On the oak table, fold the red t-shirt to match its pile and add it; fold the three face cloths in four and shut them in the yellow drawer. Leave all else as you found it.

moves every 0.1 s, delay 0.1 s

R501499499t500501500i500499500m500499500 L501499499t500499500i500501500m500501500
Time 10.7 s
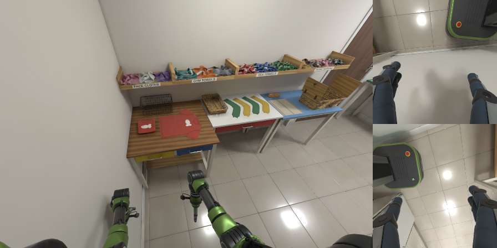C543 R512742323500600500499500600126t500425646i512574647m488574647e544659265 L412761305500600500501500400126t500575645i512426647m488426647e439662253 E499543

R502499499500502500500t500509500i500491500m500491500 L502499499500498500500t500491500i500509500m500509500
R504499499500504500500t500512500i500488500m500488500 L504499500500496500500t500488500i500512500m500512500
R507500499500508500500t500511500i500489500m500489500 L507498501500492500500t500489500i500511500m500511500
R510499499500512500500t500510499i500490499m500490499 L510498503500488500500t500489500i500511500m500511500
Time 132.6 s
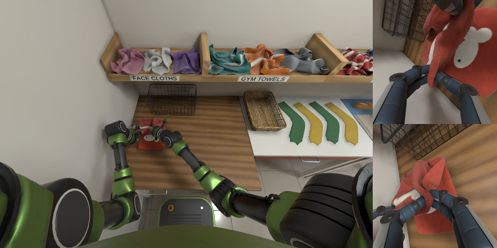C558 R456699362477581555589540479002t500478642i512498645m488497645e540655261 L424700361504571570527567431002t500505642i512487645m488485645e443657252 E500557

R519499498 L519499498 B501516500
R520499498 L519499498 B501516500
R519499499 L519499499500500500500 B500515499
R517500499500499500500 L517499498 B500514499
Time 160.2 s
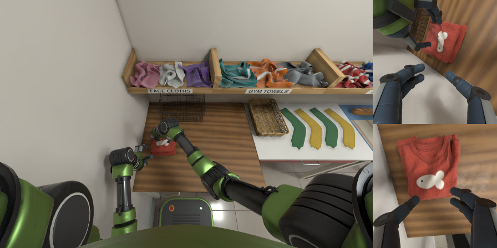C557 R461707353500599513600500497055t500463646i512536647m488535647e530647276 L440693324503573568525566429040t500529646i512472647m488472647e450652215 E500557

R523463501510500500500t500515497i500489498m500489498
R526459502511500500500t500504499i500497499m500496499
R526456504511500500500t500512498i500491499m500490499
R526455505510500500500t500495502i500502501m500502501
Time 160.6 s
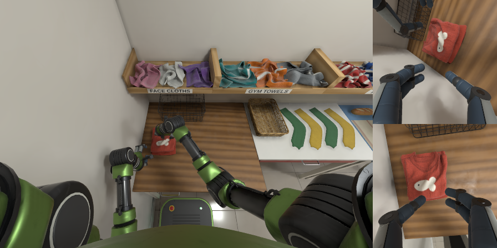C556 R469691355500597525600501497037t500474644i512528645m488527646e535647272 L440690326503573568525566429040t500529646i512472647m488472647e450649216 E500557

R525455507509501500500m500503501
R525456508508501499500
R524455509508500499500
R524455510507500499500t500499500
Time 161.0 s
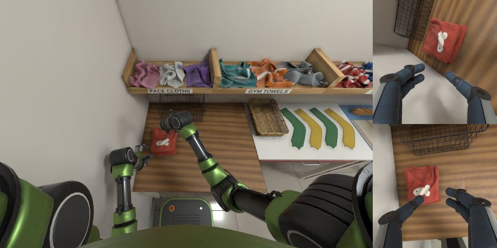C556 R477675358500594535600501497043t500469646i512529646m488529647e539649269 L439690326503573568525566429040t500529646i512472647m488472647e450649216 E500557

R524454512507500500500
R523455514507500500500
R523455515507500500500
R522456515507500500500
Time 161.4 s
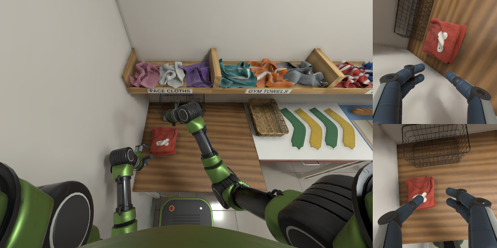C556 R485660363500590543600502497044t500469646i512530646m488529647e540649270 L439690326503573568525566429040t500529646i512472647m488472647e450649216 E500557

R521456516507500500500
R520456517507500499500
R520455519
R519454521
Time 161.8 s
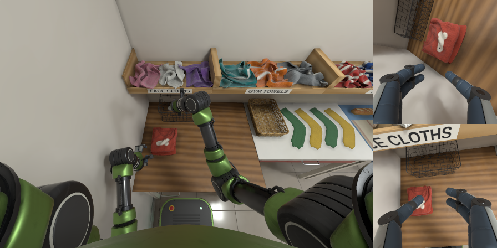C556 R493644369500586551600502498044t500469646i512530646m488529647e540647276 L439690326503573568525566429040t500529646i512472647m488472647e449649216 E500557

R519452524500499499500
R518452526498499499500
R517456529498499499500
R514463532497499499500
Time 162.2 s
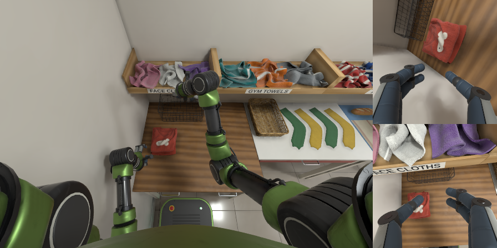C556 R499628378500586550600501498044t500469646i512530646m488529647e538641289 L439690326503573568525566429040t500529646i512472647m488472647e449649216 E500557

R510476535496499500500
R507487539495499500500
R504496541494499500500
R502499541494500500500
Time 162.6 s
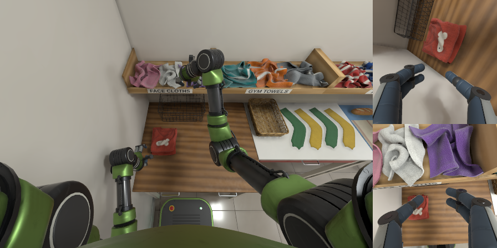C557 R503623390500589545600500500044t500469646i512530646m488529647e538634302 L440693324503573568525566429040t500529646i512472647m488472647e450652214 E500557

R501500535495500500500
R501500527496500500500
R501500516
hold
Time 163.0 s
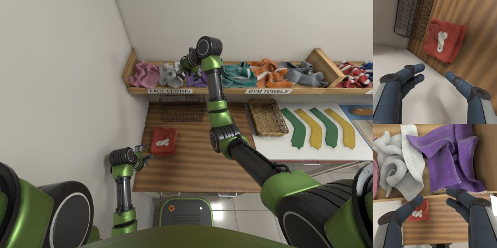C557 R503624402500592539600500500044t500469646i512530646m488529647e537625312 L440693324503573568525566429040t500529646i512472647m488472647e450652214 E500557

hold
hold
hold
R500502501499501499500t500505500i500496500m500496500
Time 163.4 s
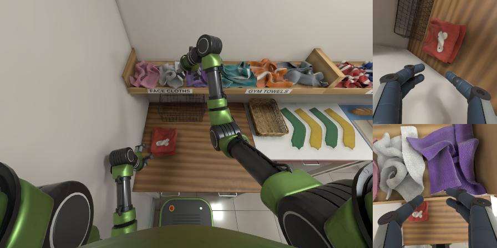C557 R503624403500592539600500500044t500469646i512530646m488529647e537623313 L440693324503573568525566429040t500529646i512472647m488472647e450652214 E500557

R500505503498501498500m500495500
R500508505497502496500t500505500i500496500m500495500
R500511506497502495500t500503499m500498500
R500513507496502494500t500509498i500494499m500494499
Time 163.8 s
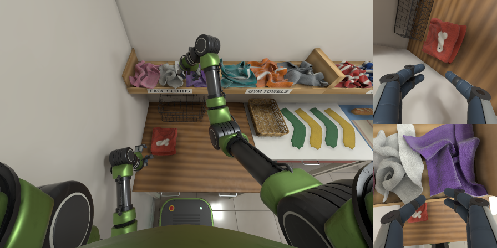C557 R503626405504593537600497498035t500474646i512526646m488525647e537622314 L440693324503573568524566429040t500529646i512472647m488472647e450652214 E500557

R501515507495502493500t500503499i500499500m500498500
R501516506495502493500t500506499i500496499m500495499
R500517504496502494500t500496501i500501501m500502500
R500518503498502496500
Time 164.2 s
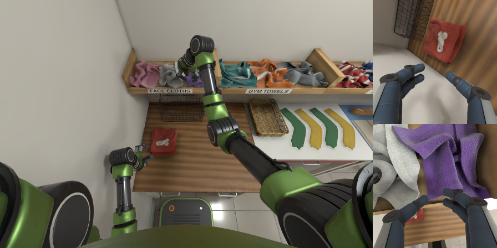C557 R503632407512594531599488496026t500479644i512523646m488521646e535619316 L440693324503573568525566429040t500529646i512472647m488472647e450652214 E500557

R500517501499501498500
R501517500
R501516500
R501513500
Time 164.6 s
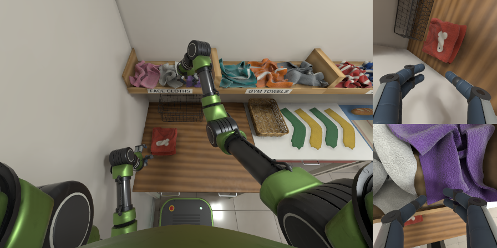C557 R503638408515594529599486495032t500475645i512524647m488524646e534619316 L440693324503573568525566429040t500529646i512472647m488472647e450652214 E500557

R501510499
hold
hold
Rt500498501
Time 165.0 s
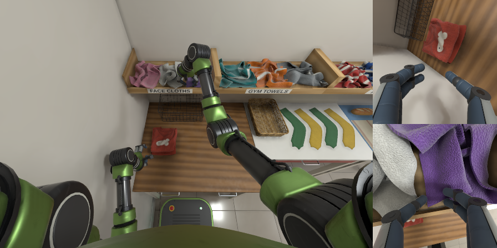C556 R503637410514594530599486495031t500477645i512524647m488524646e534617317 L439690326503573568525566429040t500529646i512472647m488472647e450649216 E500557

R502506499
Rt500497502
R502505499
R502499499498500500500t500496502
R502494501497500501500
R502491502496499501500t500496502
R502490504495499502500t500497501
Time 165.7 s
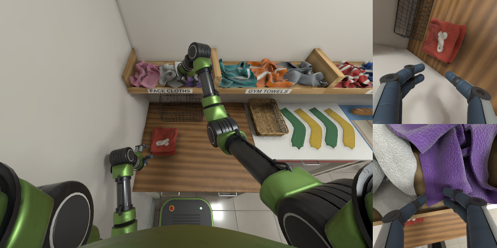C556 R503636411514595528599487496032t500475646i512524647m488524646e534616318 L440690326503573568525566429040t500529646i512472647m488472647e450649217 E500557

R501494505494499502500t500501500
R501501506494500503500t500502499
R501507504496500502500
R501510502498500501500t500501499
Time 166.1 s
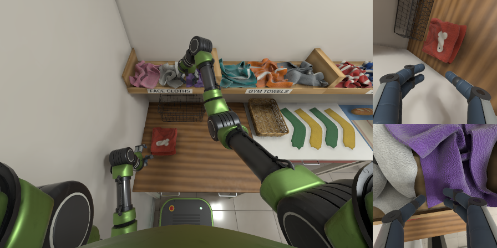C557 R503638410511597522599489497034t500474647i512524647m488524646e535614320 L440693324503573568525566429040t500529646i512472647m488472647e450652214 E500557

R501508500
hold
hold
Rm500499501
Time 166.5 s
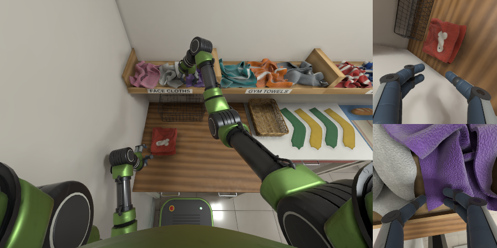C557 R503640411510597520599490497032t500475645i512524647m488524646e535613321 L440693324503573568525566429040t500529646i512472647m488472647e450652214 E500557

hold
Rt500504500i500495500m500497501
Rt500505500m500495500
Ri500494500m500495500
Rt500505500i500494500m500495500
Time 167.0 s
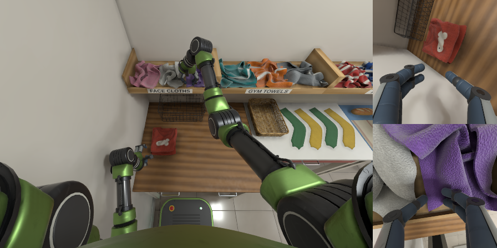C556 R503637413510597520599490497026t500478645i512521647m488523647e535609323 L439690326503573568525566429040t500529646i512472647m488472647e450649216 E500557

Rt500505500i500494500m500495500
Ri500494500m500495500
Rt500505500i500494500m500495500
Rt500505500i500494500m500495500
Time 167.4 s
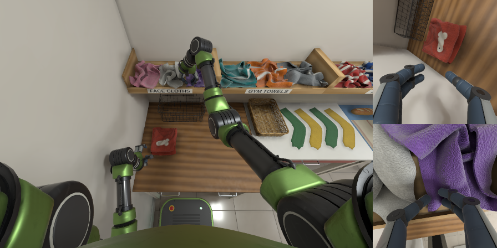C556 R503637413510597520599490497017t500483645i512514647m488520646e535609322 L439690326503573568525566429040t500529646i512472647m488472647e449649216 E500557

Rt500505500i500494499m500495500
Rt500505500i500494499m500501500
Rt500505500i500494500m500501500
Rt500505500i500495500
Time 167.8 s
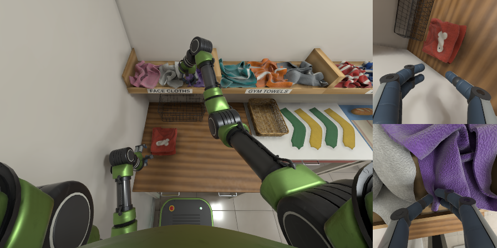C556 R503637413510597520599490498007t500489645i512508646m488518646e535609323 L439690326503573568525566429040t500529646i512472647m488472647e449649216 E500557

Rt500505500i500495500
Rt500506500i500493500m500501501
Rt500507499i500493499
Rt500508496i500492496m500496499
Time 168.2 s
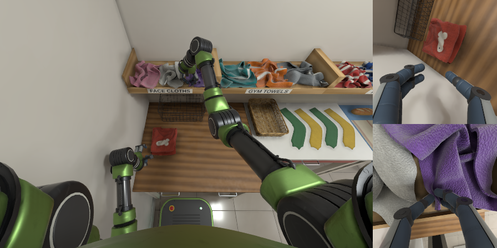C557 R503640412510597520599490497005t500491647i512507649m488519646e535613321 L440693324503573568525566429040t500529646i512472647m488472647e450652215 E500557

Rt500520489i500482491m500486496
Rt500530481i500473485m500477491
Rt500532478i500471483m500477490
Rt500531479
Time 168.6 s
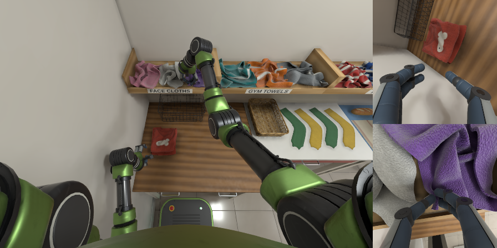C557 R503640412510597520599490497000t500494646i512507648m488511644e535613321 L440693324503573568524566429040t500529646i512472647m488472647e450652214 E500557

Rm500483492
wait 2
R500499498
R500495498
R501491498
R501487498t500527483i500472485m500485494
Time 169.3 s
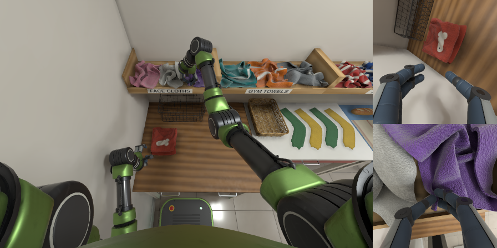C557 R503640411510597520599490498000t500495645i512507648m488510644e535613321 L440693324503573568525566429040t500529646i512472647m488472647e450652214 E500557

R501483497t500522487i500477488m500490496
R502481497t500516492i500482492m500495499
R502480497502500501500t500514493i500483493m500496499
R503480497503499501500
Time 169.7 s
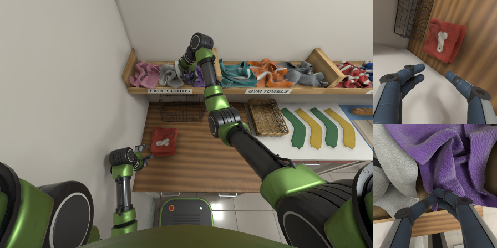C557 R503635411510597520599490498000t500495645i512507648m488511644e535611321 L440693324503573568525566429040t500529646i512472647m488472647e450652214 E500557

R503481496505499502500
R503481495507499503500t500515493
R504481494508499503500
R505482493509499503500
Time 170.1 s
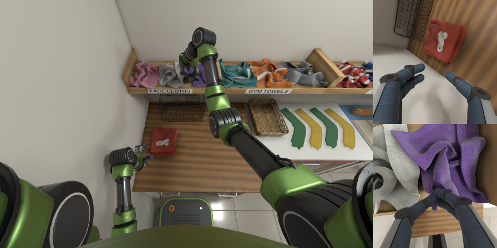C557 R504628410508596526600492498000t500494645i512507649m488511644e536612321 L440693324503573568525566429040t500529646i512472647m488472647e450652214 E500557

R505482493509499503500
R505482493508499503500i500483492
R505483493508499503500
R505485493507499503500
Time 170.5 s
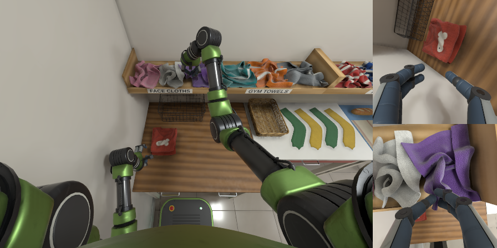C557 R505622409504593536600496499000t500495645i512507649m488511644e537617318 L440693324503573568525566429040t500529646i512472647m488472647e450652214 E500557

R505488493506499503500
R504490495504500502500
R502494496503500501500
hold
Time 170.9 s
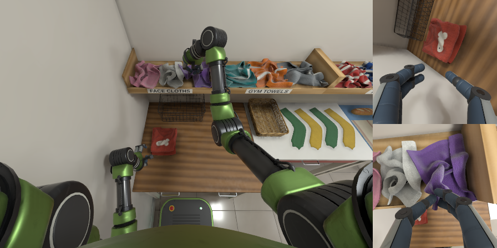C557 R507617407500590543600500500000t500495645i512507649m488511644e539620316 L440693324503573568524566429040t500529646i512472647m488472647e450652214 E500557

hold
hold
hold
hold
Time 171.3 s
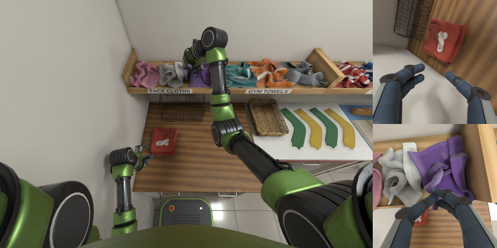C557 R507617407500590544600500500000t500495645i512507649m488511644e539620316 L440693324503573568525566429040t500529646i512472647m488472647e450652214 E500557

hold
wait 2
R502495497501500500500
R503491496502500500500
R504486494504500500500
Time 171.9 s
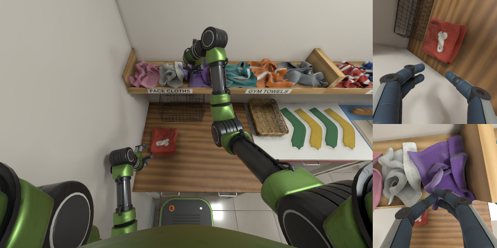C557 R507616407500590544600500500000t500495645i512507649m488511644e539620316 L440693324503573568524566429040t500529646i512472647m488472647e450652214 E500557

R505482492506500500500
R506478490508500500500
R507475489509500500500
R507474489509500500500
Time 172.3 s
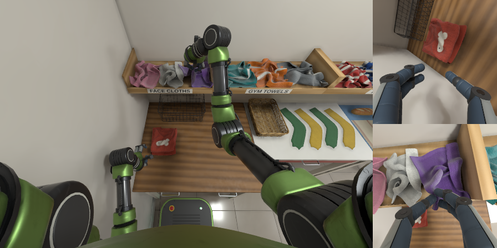C557 R508611405500587550600500500000t500495645i512507649m488511644e539621315 L440693324503573568525566429040t500529646i512472647m488472647e450652214 E500557

R507473489509500500500
R507473490509500500500
R507473490509500500500
R507474489508500500500
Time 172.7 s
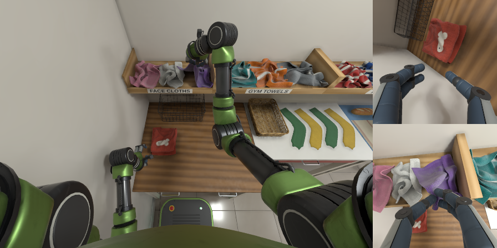C557 R511601401500581559600500500000t500495645i512507649m488511644e540623314 L440693324503573568524566429040t500529646i512472647m488472647e450652214 E500557

R507474489508500500500
R507475490508500500500
R507477491508500500500
R505482492506500500500
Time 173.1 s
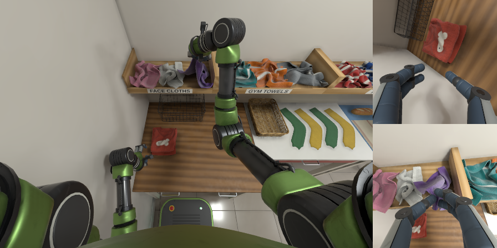C557 R513592398500574567600500500000t500495645i512507649m488511644e540623314 L440693324503573568524566429040t500529646i512472647m488472647e450652214 E500557

R504486494505500500500
R502492496
hold
hold
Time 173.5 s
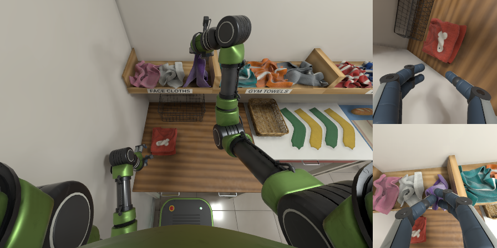C557 R514587397500570572600500500000t500495645i512507649m488511644e540623314 L440693324503573568524566429040t500529646i512472647m488472647e450652214 E500557

hold
hold
R501499498
B496500500
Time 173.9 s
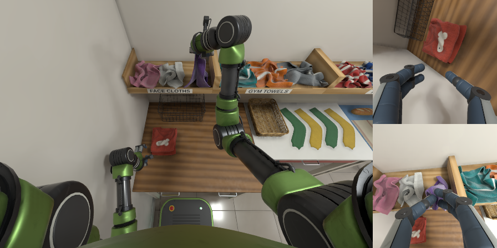C557 R514587397500570572600500500000t500495645i512507649m488511644e540623314 L440693324503573568524566429040t500529646i512472647m488472647e450652214 E500557

B487498500
B474497501
B462495502
B451494502
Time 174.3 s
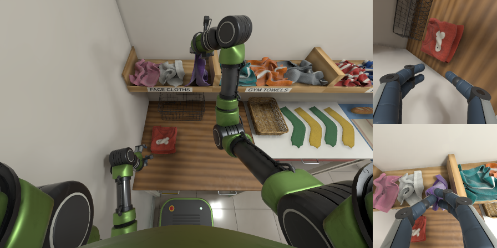C557 R514584396500570571600500500000t500495645i512507649m488511644e541619311 L440690323503573568525565428040t500529646i512472647m488472647e450648211 E500557

B443493501
B439493501
B438492502
B440492502
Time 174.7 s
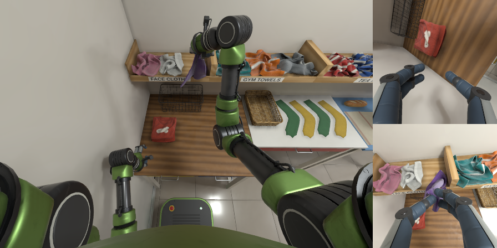C558 R517587391500569572600500500000t500495645i512507649m488511644e542623309 L442693319503573569524566429040t500529646i512472647m488472647e452652209 E500557

B444493502
B451494502
B460495502
B472497501
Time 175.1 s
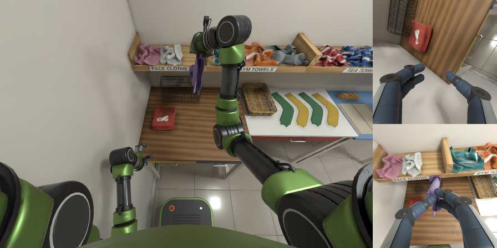C557 R517586396500570572600500500000t500495645i512507649m488511644e543622314 L442692324503573568524566429040t500529646i512472647m488472647e452651214 E500557

B484498500
hold
hold
hold
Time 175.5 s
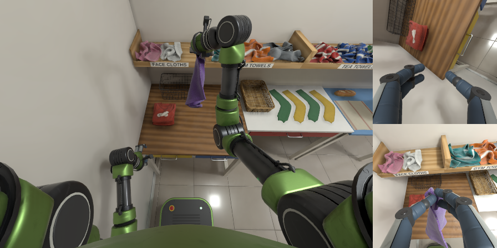C557 R515587400500569572600500500000t500495645i512507649m488511644e541624319 L441694328503573569524566429040t500529646i512472647m488472647e450653219 E500557

hold
R500497495
hold
hold
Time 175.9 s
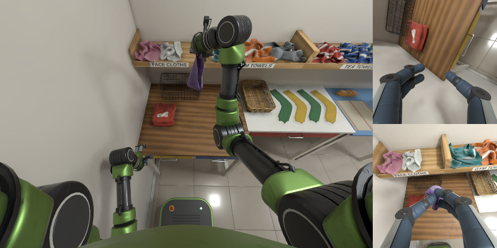C558 R514587396500570572600500500000t500495645i512507649m488511644e540623313 L439694323503573568525566429040t500529646i512472647m488472647e449652212 E500557

hold
hold
hold
hold
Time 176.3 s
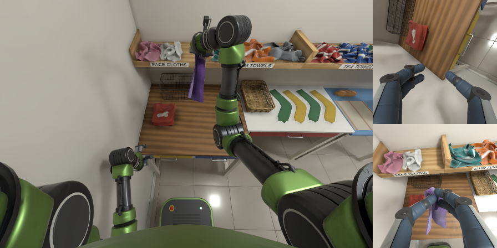C557 R514587397500570572600500500000t500495645i512507649m488511644e540623315 L439693324503573568525566429040t500529646i512472647m488472647e449652215 E500557

hold
hold
hold
hold
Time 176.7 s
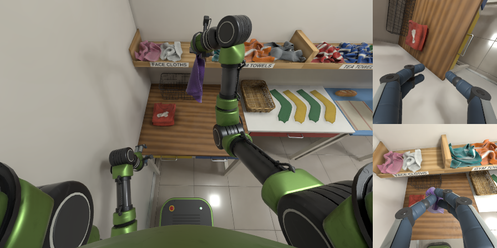C557 R514587396500570572600500500000t500495645i512507649m488511644e540623314 L439693324503573568525566429040t500529646i512472647m488472647e449652214 E500557

hold
hold
hold
hold
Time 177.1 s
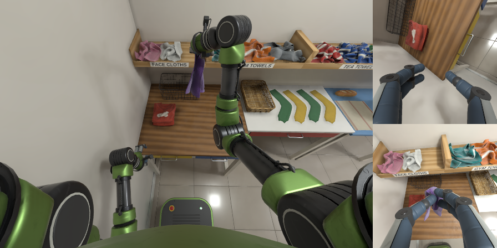C557 R514587396500570572600500500000t500495645i512507649m488511644e540623314 L439694324503573568525566429040t500529646i512472647m488472647e449652214 E500557

hold
hold
hold
hold
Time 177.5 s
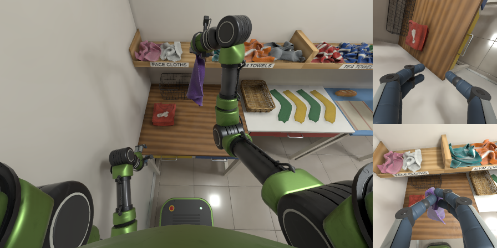C557 R514587396500570572600500500000t500495645i512507649m488511644e540623314 L439693324503573568525566429040t500529646i512472647m488472647e449652214 E500557

hold
hold
hold
hold
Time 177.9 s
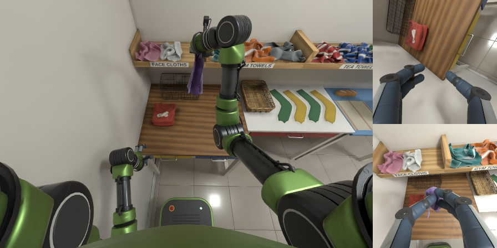C557 R514587396500570572600500500000t500495645i512507649m488511644e540623314 L439694324503573568525566429040t500529646i512472647m488472647e449652214 E500557

hold
hold
hold
hold
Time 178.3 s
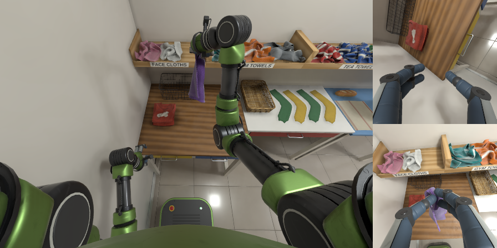C557 R514587396500570572600500500000t500495645i512507649m488511644e540623314 L439693324503573568525566429040t500529646i512472647m488472647e449652214 E500557

hold
hold
hold
hold
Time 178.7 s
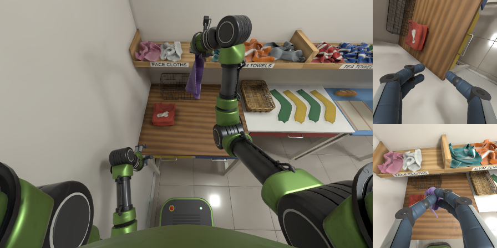C557 R514587396500570572600500500000t500495645i512507649m488511644e540623314 L439693324503573568525566429040t500529646i512472647m488472647e449652214 E500557

hold
hold
hold
hold
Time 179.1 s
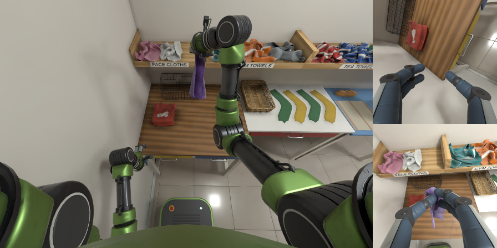C557 R514587396500570572600500500000t500495645i512507649m488511644e540623314 L439693324503573568525566429040t500529646i512472647m488472647e449652214 E500557

hold
hold
hold
hold
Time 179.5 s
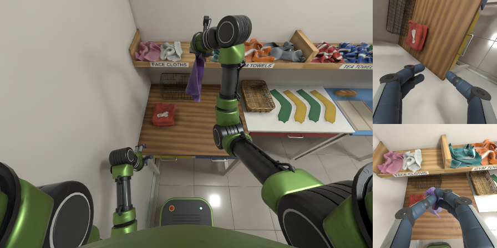C557 R514587396500570572600500500000t500495645i512507649m488511644e540623314 L439693324503573568525566429040t500529646i512472647m488472647e449652214 E500557

hold
hold
hold
hold
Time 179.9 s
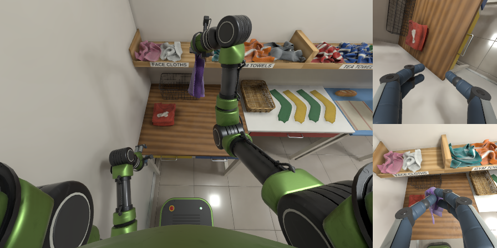C557 R514587396500570572600500500000t500495645i512507649m488511644e540623314 L439693324503573568525566429040t500529646i512472647m488472647e449652214 E500557

hold
hold
hold
hold
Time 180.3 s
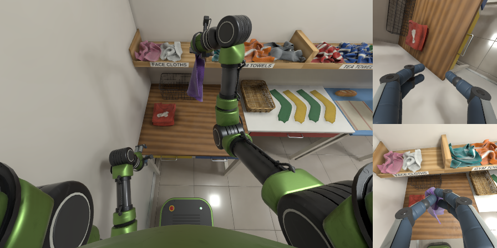C557 R514587396500570572600500500000t500495645i512507649m488511644e540623314 L439693324503573568525566429040t500529646i512472647m488472647e449652214 E500557

hold
hold
hold
hold
